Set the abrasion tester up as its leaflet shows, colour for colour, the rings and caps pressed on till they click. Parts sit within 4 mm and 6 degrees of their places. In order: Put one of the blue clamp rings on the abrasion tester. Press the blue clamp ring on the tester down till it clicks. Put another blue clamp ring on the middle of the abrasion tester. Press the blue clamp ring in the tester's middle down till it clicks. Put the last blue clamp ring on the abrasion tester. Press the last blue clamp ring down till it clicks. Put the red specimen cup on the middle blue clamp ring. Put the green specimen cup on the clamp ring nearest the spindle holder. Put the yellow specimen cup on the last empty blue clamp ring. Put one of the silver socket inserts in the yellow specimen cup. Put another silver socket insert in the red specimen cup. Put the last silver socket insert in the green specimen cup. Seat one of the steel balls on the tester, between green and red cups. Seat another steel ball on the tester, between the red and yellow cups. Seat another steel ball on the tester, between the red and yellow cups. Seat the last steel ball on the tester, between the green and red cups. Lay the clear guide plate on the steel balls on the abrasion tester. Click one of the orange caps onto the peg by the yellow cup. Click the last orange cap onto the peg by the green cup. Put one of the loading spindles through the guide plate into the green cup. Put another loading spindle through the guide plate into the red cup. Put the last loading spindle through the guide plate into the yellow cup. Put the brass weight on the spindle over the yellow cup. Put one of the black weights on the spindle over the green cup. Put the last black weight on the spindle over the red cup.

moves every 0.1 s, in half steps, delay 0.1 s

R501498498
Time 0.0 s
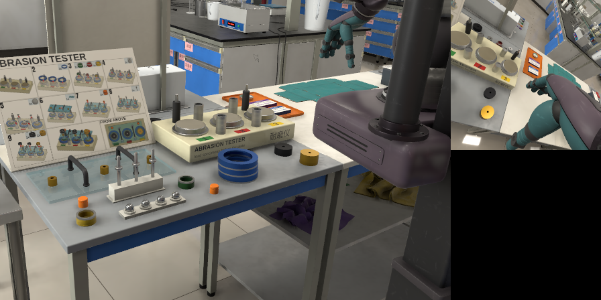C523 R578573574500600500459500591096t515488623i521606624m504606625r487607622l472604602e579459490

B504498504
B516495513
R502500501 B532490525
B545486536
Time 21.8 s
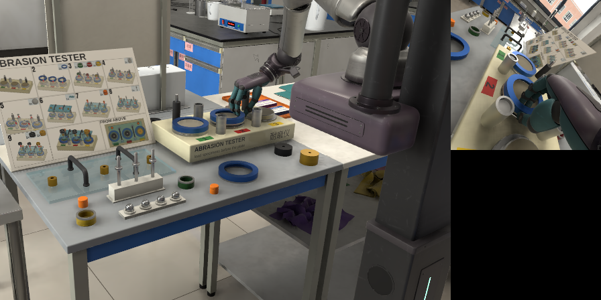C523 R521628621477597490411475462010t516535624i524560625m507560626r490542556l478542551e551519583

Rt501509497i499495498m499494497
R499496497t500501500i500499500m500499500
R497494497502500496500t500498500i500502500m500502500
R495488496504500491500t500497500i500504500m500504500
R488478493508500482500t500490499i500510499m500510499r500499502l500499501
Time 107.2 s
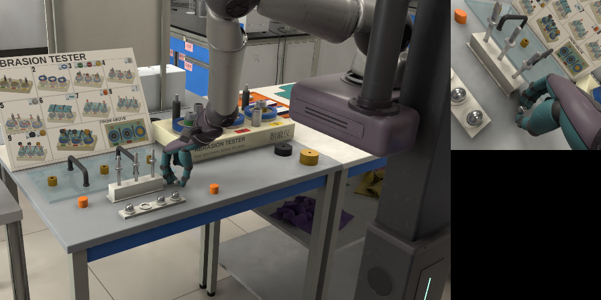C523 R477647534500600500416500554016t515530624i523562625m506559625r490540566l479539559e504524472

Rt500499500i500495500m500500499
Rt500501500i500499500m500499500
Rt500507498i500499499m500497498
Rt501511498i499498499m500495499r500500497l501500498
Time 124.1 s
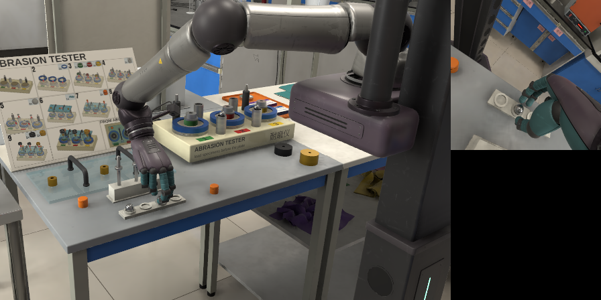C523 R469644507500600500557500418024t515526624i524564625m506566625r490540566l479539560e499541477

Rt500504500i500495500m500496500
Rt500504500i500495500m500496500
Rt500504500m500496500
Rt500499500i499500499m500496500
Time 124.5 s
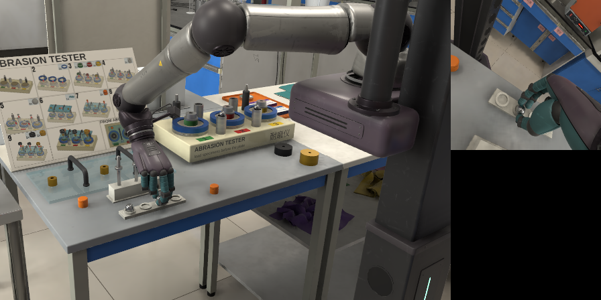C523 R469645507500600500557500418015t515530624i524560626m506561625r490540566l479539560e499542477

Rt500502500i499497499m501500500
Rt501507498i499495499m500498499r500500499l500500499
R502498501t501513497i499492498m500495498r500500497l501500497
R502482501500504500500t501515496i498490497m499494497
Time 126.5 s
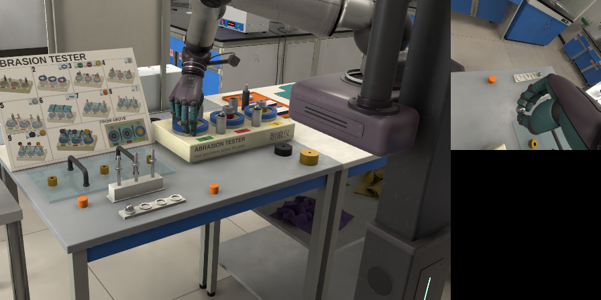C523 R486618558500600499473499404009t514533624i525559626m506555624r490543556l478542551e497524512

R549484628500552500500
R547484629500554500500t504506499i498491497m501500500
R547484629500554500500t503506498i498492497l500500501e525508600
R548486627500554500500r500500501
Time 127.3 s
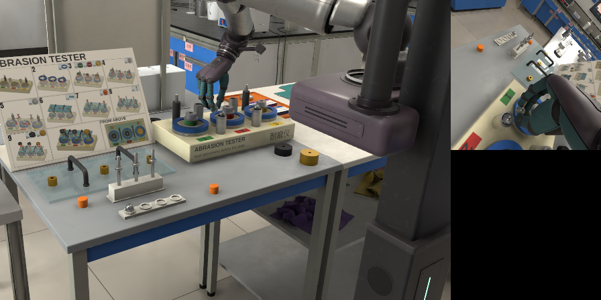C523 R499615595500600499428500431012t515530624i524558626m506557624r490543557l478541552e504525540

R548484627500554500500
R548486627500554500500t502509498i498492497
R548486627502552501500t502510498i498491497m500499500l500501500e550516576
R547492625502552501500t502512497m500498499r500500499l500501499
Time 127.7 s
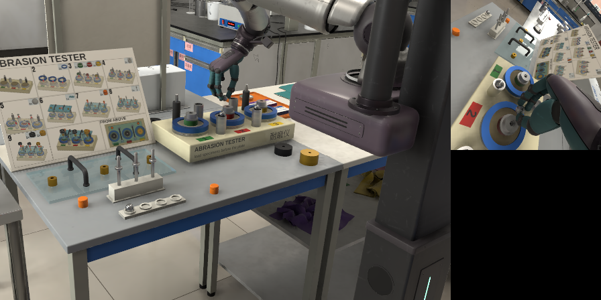C523 R507612617500600499410500457012t516531624i524559626m506557624r490543557l479541552e514526556

R545500617502550501500t503513497i498490497
R536520594502544501500t503514496i498489496m500498499
R526540566502538501500i498487495
R515548537i497487495m500498499
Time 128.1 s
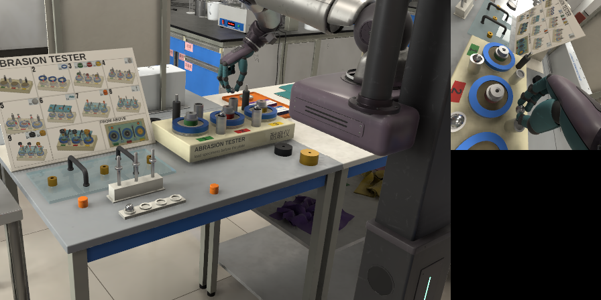C523 R514613635500600499402500482009t515533624i525559626m506555623r490543556l478542551e521530566

R506544516502514501500
R503530503m500499500
Rt503509498i498489496m500502501
Ri498490497
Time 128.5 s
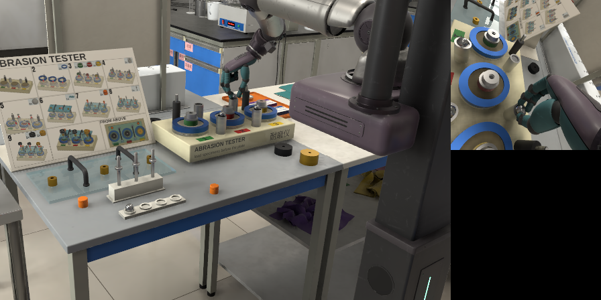C523 R515619638500600499401500490009t515532624i524559626m506554623r490543556l478542551e522533567

Rt504511497
Rt504513496i498490496m500499499
Rt504515495i498489496m500498499
Rt503511497i498492497
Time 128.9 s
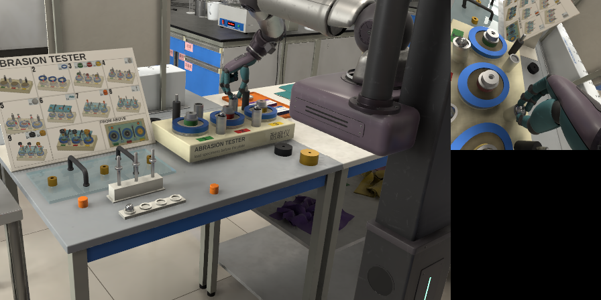C523 R515619638499600500400499490010t515531625i524558626m506555623r490543556l478542551e522533567

R503504497t501504499i499497499m500500501
R503502497t500498500i500501500m500503501
R503502499t500497500i500503500m500505501
R503498499t500495500i500505500m500507500
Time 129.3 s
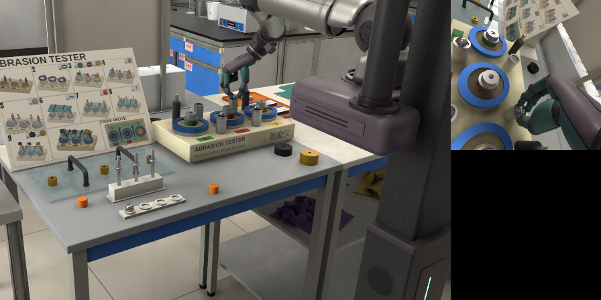C523 R515619638499600500400499490013t514529625i524558626m506556624r490543556l478542551e522533567

R502480496501502498500t501486500i500518500m500516501r500499502l501498502
R499460491501504498500t501490499i500521499m500514501r500498506l501497503
R488442467500510500500t501495499i499513499m500510501r500500505l500498505
R475438437500516500500i500502500m501504501r500499503
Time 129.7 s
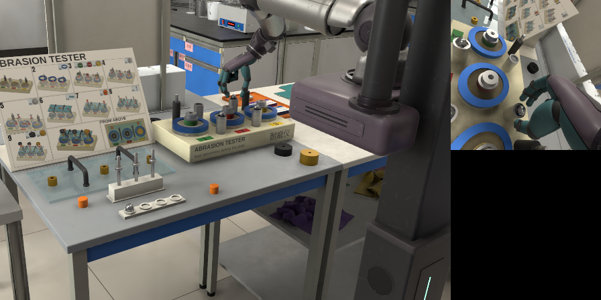C523 R515616638500600500400500492041t515518624i524576625m506571625r490541560l479539554e520529565

R459456402500520500500t500501500i500497500r500500502l500500502e437442403
R450478378500524500500r500500502l501500502e430446380
R444496363500526500500i500498500r500500502e432456370
R444504358498526499500r500500502l500500502e439456363
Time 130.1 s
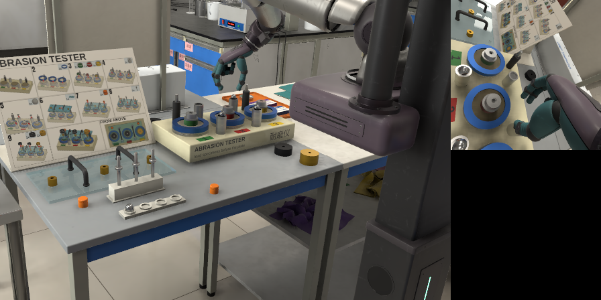C523 R508610624500600500400500502040t515519624i524575625m507574626r490541563l479539557e510520549

R444508356498526499500r500500502l500500502e448460358
R444508356498526499500r500500502
R444510356501526498500r500499501
R444508358500526500500
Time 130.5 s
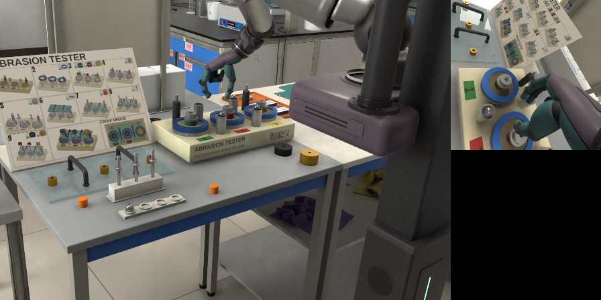C523 R500611605500600500401500515040t515519624i524574625m507574626r490541565l479539559e504515532

R444510358500526500500e491466350
R444510358500526500500e500470348
R444510356500526500500e511472344
R444510356501528498500e524470347
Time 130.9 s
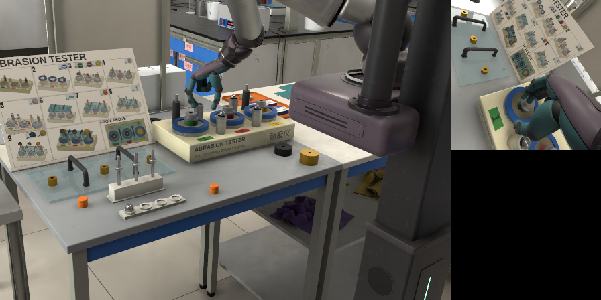C523 R490613583500600500404500529040t515519624i524574625m507574626r490540566l479539559e502509510

R444508356500528500500e535470352
R444508356500528500500e545474356
R444508356500526500500e552474368
R444510358500526500500e559474379
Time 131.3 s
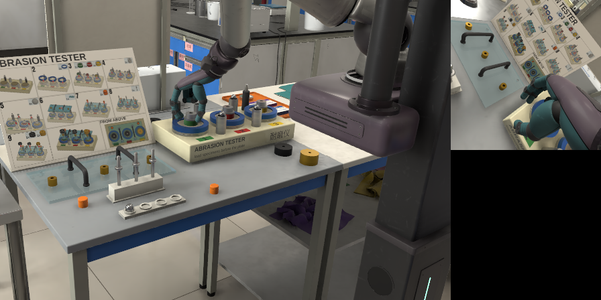C523 R481614561500600500409500543040t515519624i524574625m507574626r490540566l479539559e506505486

R444510358500526500500e562472396
R442510357500526500500e562470411
R442508355500526500500e559468429
R442508355500526500500e553468449
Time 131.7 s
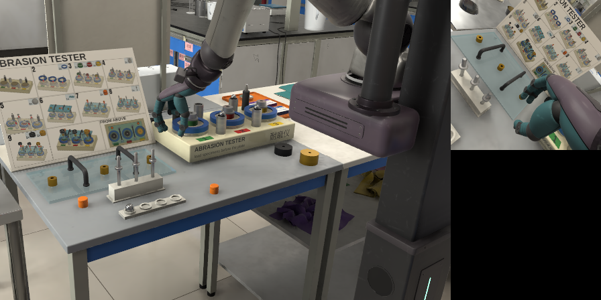C523 R472616539500600500416500555040t515519624i524574625m507574626r490540566l479539559e515501469

R444510356500526500500
R444516358500528500500
R444528363500526500500
R449546371501526498500
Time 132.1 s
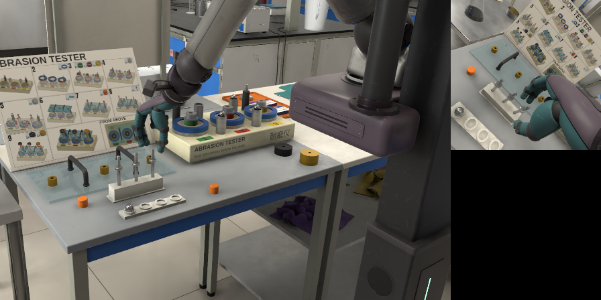C523 R462618517500600500425500566040t515519624i524574625m507574626r490540566l479539559e522497462

R459566393501524498500
R470582417500522500500e476572470
R482584446500520500500e472578475
R491576470500516500500
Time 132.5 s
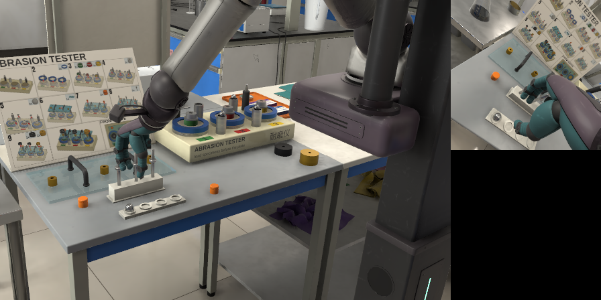C523 R454626499501600500435501576040t515519624i524574625m507574626r490540566l479539559e521503457

R497552488
hold
hold
hold
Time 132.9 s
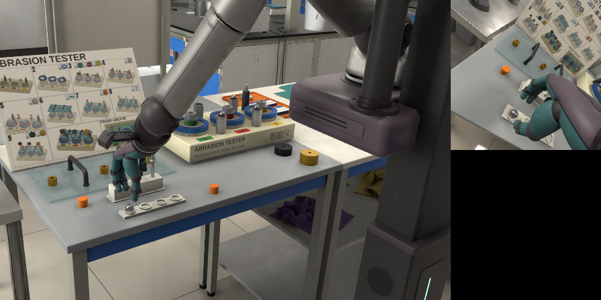C523 R453636495501600500440501580040t515519624i524574625m507574626r490540566l479539559e518512455

hold
hold
R502514501499500502500t500504500i500496500m500494499
R500528500
R500540500t500504500i500496500m500495500
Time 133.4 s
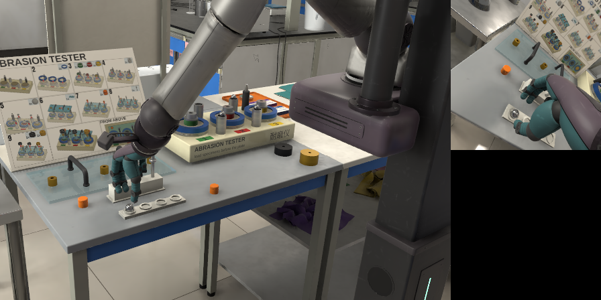C523 R453637495501600500440501580038t515520624i524573625m507573625r490540566l479539559e518512455

R500542500t500503500i500496500m500496500
R502536501t500503500i500496500m500496500
R502526501t500503500i500496500m500495500
Rt500503500i500496500m500496500
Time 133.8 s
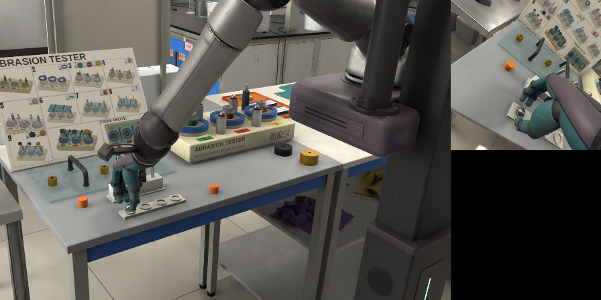C523 R453644495500600500440500580026t515525624i524567625m507565625r490540566l479539559e516520453

Rt500504500i500496500m500495500
Ri500496500m500495500
Rt500498500i500496500m500496500
Ri500496500m499500500
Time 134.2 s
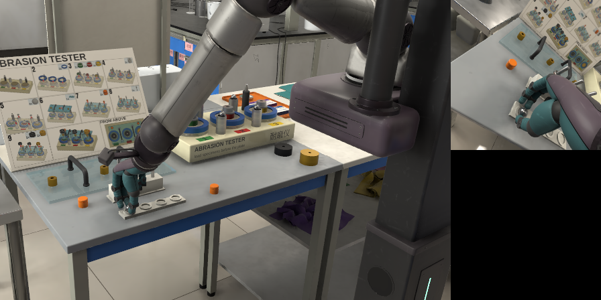C523 R453645495500600500440500580018t515528624i524562625m507560625r490540566l479539559e516520452

Ri500495500
Ri500495500m500501500
Ri500495500
Ri500495500
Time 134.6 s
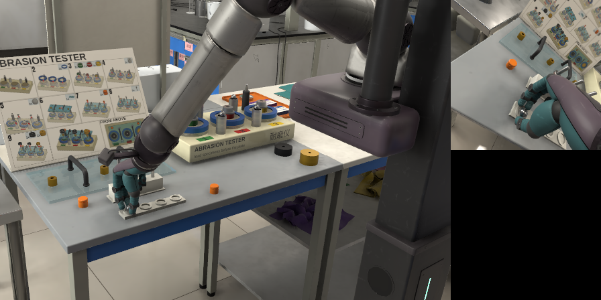C523 R453645495500600500440500580018t515525624i524557625m506560625r490540566l479539559e516520452

Ri500495500
Rt500505500i499499499m500499500
Rt500510498i499497498m500497499r500500498l500500498
Rt501515497i498495497m499494498r500500497l501500497
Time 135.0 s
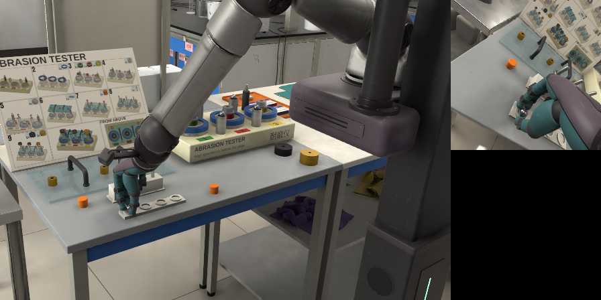C523 R453645495500600500440500580014t515528624i524554625m506559625r490540566l479539559e516520452

Rt501509497i499495498m500496498
Rt500506498r500500497l501501497
Rr500500497
Rl500500498
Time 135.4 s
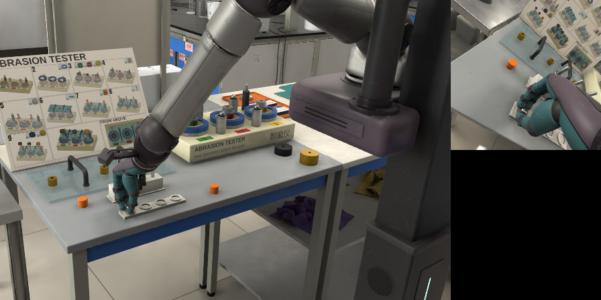C523 R453645495500600500440500580010t516531623i524554625m507559624r490540562l479540555e516520452

Rt499507498i498495498m499495498r500500497l500500498
Rt499509498i498494498m499494498l500500498
Rr500501497l500501498
hold
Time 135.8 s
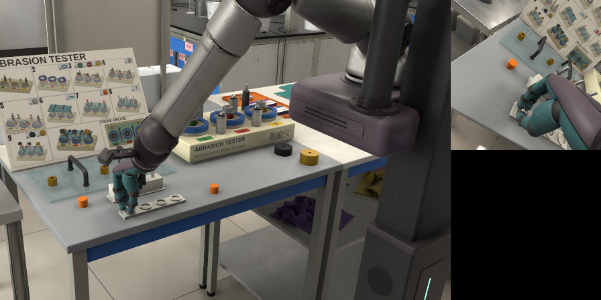C523 R452645495500600500440500580010t516531623i523554625m506559625r491540558l479540553e516520452

R504486502l500501499
R504468502r499501499l500501499
R506438507500498500500m500493497
R505412513t500511497i499494498m500491497r499501499l500501499
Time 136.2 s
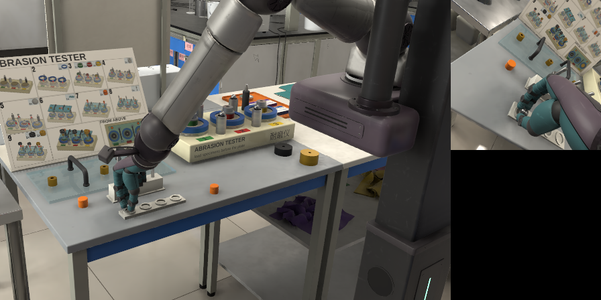C523 R453641496500600500440500580009t515531624i523552625m506559625r490541557l478541551e517517453

R510392533499496502500
R517384557
R525390585500496500500t500509498i499497499m500493497r500502499
R530406607500496500500t500508498i500498499m500494497
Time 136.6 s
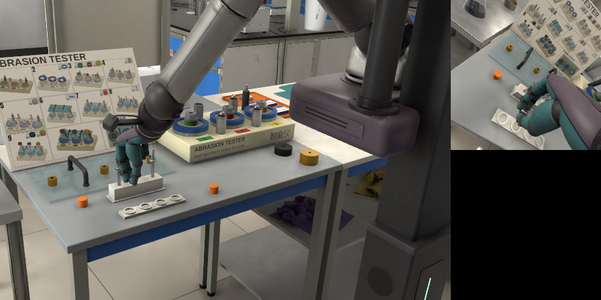C523 R454627501500600499439500579008t515531624i523550624m506558625r490542556l478542551e520506456

R536428624500496500500
R540450635500496500500i500498500
R544468641500496500500
R544482645500494500500
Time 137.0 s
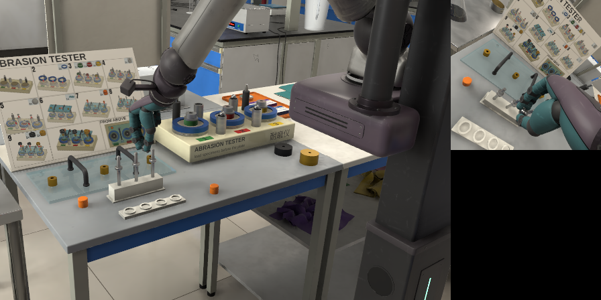C523 R459616519500600499437500578009t515530624i524551625m507558625r490543556l478542551e521494466

R543488647
R543494647500496500500e462506573
R543494647500496500500t500509498m499493497
R543496647500496500500
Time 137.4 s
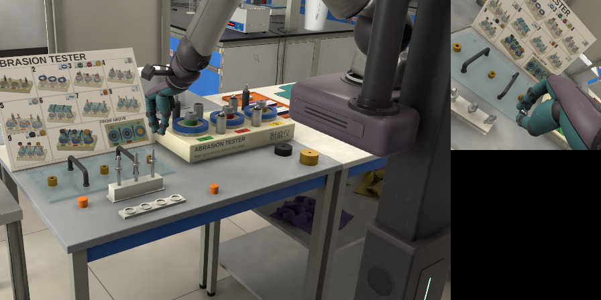C523 R465614542500600499435500576009t515530624i524550625m507558625r490543556l478542551e517493477

R545496648500496500500
R545496648500496500500e468514599
R545494648502494501500
R544494645
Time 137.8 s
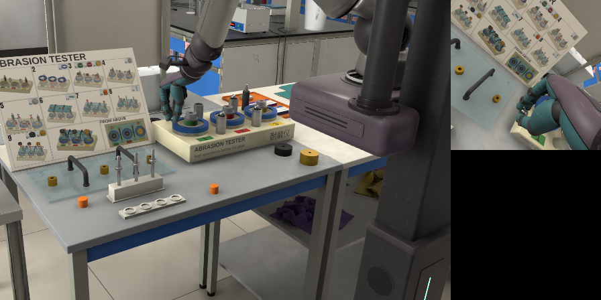C523 R472614568500600499433500574009t515531624i524550625m506558625r490543556l478542551e510495495

R546496646500496500500i499498499
R546496646500496500500t500508498e492516621
R545496648499496502500i499499499e496520620
R544496645500496500500e500526616
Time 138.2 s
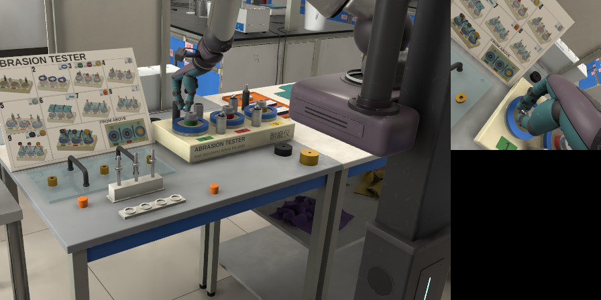C523 R479614590500600499431500572009t515530624i523550625m506558625r490543556l478542551e508498513

R544496641500496500500e506528612
R540496635502496501500e509532606
R536508614502496501500e507538590
R528524586e502544575
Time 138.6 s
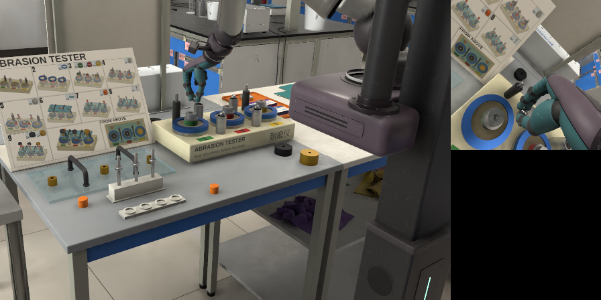C523 R485614611500600500429500571009t515531624i523551625m506558625r490543556l478542551e509502530

R520534554t500510497i500497499m500492496e497546553
R512538529
R506528511t500508498i500499500m500493497
hold
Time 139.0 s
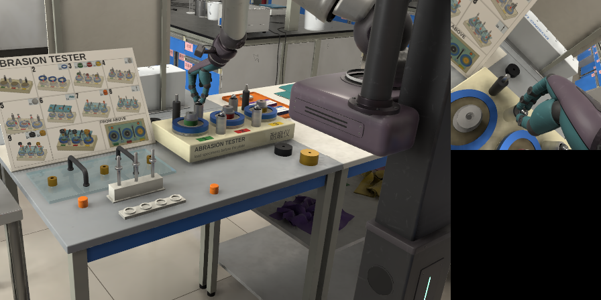C523 R487618618500600500429500570008t515531624i524550625m506558625r490543556l478542551e509507536

Rt499509498
R506504501500500500500t499510497i499497499m500492496
Rt499512497
Rt499513496i499496498m499491496
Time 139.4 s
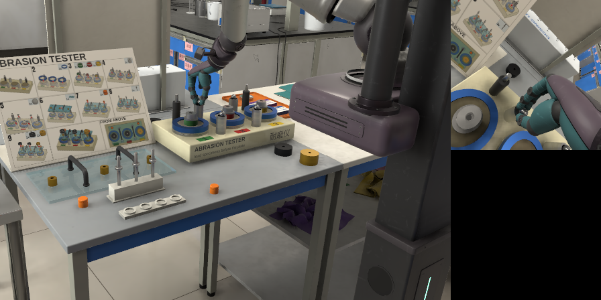C523 R487619618500600500429500570008t516531624i524551625m507558625r490543556l478542551e509508537

Rt499511497i499497499m499492497
R506502501t500505499i500499500m500496499
R506500501t500499500i500501500m501500500
Rt500497500i500503500m501503500
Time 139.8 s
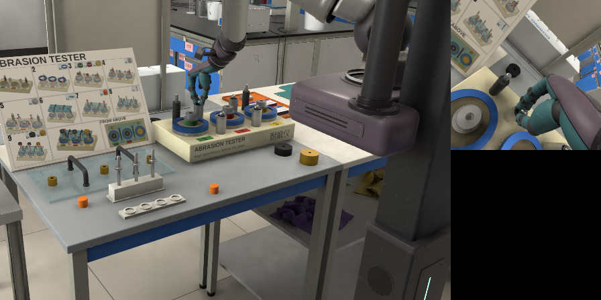C523 R487619618500600500429500570009t516530624i524551625m507558625r490543556l478542551e509508537

Rt500496500i500505500m500505500
R504486500t499488500i500523501m500513500r500499502l500499501
R504466500500500500500t499491500i500524500m499514500r500498506l501498505
R500436496499492497500t499497500i499521499m499509500r500498504l500498504
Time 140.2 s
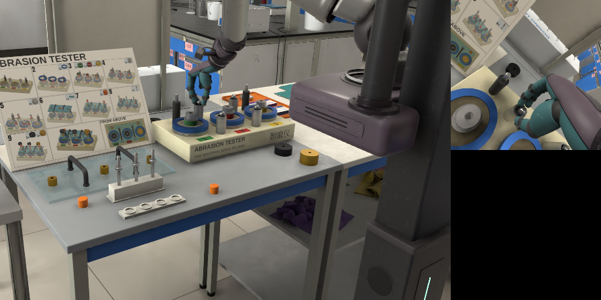C523 R487619619500600500429500570028t516522624i524564626m507567625r490543557l478541551e509508537

R496412489500482496500i500504499m500502500r500497504l501498504e520446478
R481412468499470493500i500497500m500499500r500498504l501499504
R465432444498462490500
R462460442498466490500i500497501l500500503
